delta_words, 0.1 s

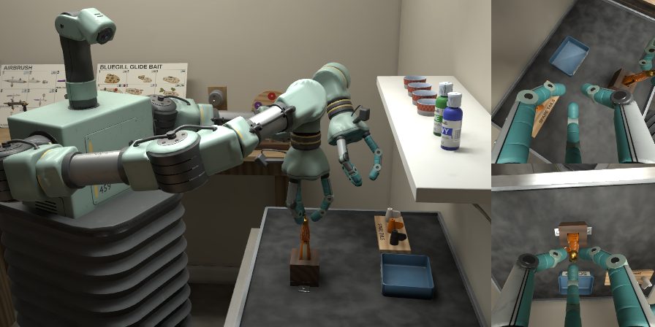R 106 514 1080, 0 100 0, 65 0 76, 22, tips 0 -19 147, 16 9 147, -16 9 147. L 243 482 1195, 23 79 -57, -65 -31 -69, 28, tips 0 22 147, 19 -11 147, -19 -11 147. Base. Camera 667, -1 35 94, 100 3 0

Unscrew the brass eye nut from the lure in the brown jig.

R right 0 tipaway 0 close 9t500505500i496498500m504498500 L right 0 open 1t500500500i501500500m500500500 B500500500
